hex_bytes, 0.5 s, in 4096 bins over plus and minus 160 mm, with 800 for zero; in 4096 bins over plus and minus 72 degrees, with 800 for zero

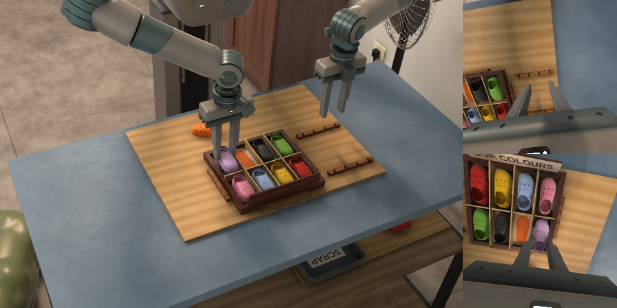R 23 1056 1161, 0 100 0, -89 0 -45, 33. L 313 1018 1302, 0 100 0, 90 0 44, 46. Base. Camera 1118, 3 68 74, 100 -4 0

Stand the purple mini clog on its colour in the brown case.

7F37FF823800800800C5D800800800800800800A3E800800800
